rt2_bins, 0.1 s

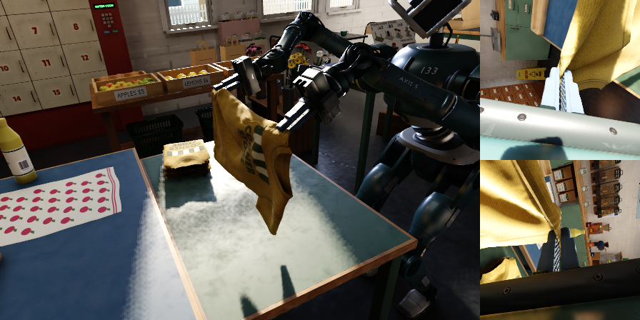R 709 -187 363, 97 -1 -26, 26 -1 97, 5. L 709 179 363, 85 0 -53, -53 0 -85, 5. Base. Camera 1036 695 618, -35 -81 -47, -90 43 -7

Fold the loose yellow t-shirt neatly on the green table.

0 128 128 128 128 128 128 247 128 128 128 128 128 128 255 128 128 128
